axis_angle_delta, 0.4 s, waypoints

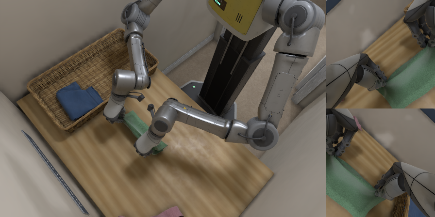R 641 -13 83, -20 -6 -98, 95 23 -21, 1, tips 16 38 136, 26 54 136, 6 56 137, -11 51 131. L 618 165 83, -21 -1 -98, -98 -2 21, 0, tips 17 -42 135, 26 -55 136, 7 -57 136, -12 -51 131. Base. Camera 809 440 1089, -31 -34 -89, -80 60 6

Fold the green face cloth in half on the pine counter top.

right position: 2.1 0.2 -1.5; rotation: 0.45 -0.89 -0.04 0.2; gripper: 0.0; thumb: 0.3 2.5 -0.9; index: -0.4 -1.3 -0.5; middle: -0.1 -1.0 -0.5; ring: 0.0 0.0 0.0
left position: 2.1 0.3 -1.5; rotation: 0.00 -1.00 -0.07 0.2; thumb: 0.2 -2.0 -0.8; index: -0.4 1.2 -0.5; middle: -0.1 0.7 -0.3; ring: 0.0 0.0 0.0
base: 0.0 0.0 0.0
